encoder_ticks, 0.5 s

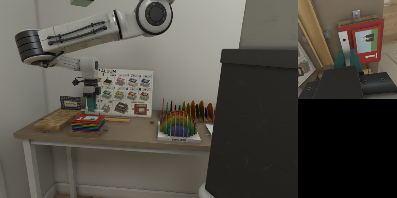R joints -71 75 106 104 -71 -79 87, 717 108 74, 0 0 -100, -83 56 0, 17. Torso joints 488. Base. Camera -209 325 372, 83 -50 -25, -51 -86 4
1235,2897,3250,3236,1239,1148,3043,17,488,0,0,2048

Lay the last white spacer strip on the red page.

1235,2887,3260,3225,1250,1158,3053,10,488,0,0,2048
